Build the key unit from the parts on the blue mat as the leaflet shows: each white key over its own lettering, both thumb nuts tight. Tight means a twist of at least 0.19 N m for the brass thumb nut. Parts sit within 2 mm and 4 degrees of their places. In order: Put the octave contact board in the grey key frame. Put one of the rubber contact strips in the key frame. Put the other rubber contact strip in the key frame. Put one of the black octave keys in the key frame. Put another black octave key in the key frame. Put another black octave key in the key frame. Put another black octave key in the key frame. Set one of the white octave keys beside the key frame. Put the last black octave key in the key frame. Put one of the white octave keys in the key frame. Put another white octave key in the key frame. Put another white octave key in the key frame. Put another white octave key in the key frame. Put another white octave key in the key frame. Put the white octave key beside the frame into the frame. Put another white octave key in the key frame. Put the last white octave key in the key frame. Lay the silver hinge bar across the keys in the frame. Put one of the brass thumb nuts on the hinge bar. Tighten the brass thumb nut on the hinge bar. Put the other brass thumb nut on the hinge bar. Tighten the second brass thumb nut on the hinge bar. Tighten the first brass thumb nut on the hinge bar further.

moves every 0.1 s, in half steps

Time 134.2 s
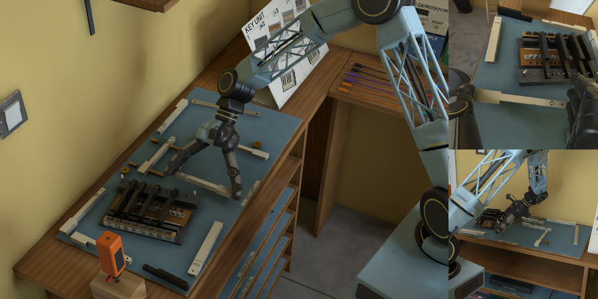C542 R485787542466574442409490540152t500399670i530594675m500596675r470598674e589657556

hold
hold
R500504500
R500508500
R500516500
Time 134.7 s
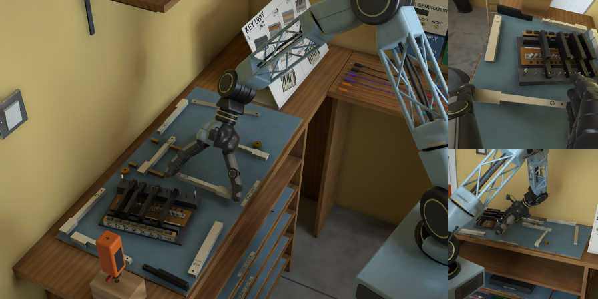C542 R485788542466574442409490540152t500399670i530594675m500596675r470598674e589657556

R502522501499500502500
R503528500
R502528501
R500520500
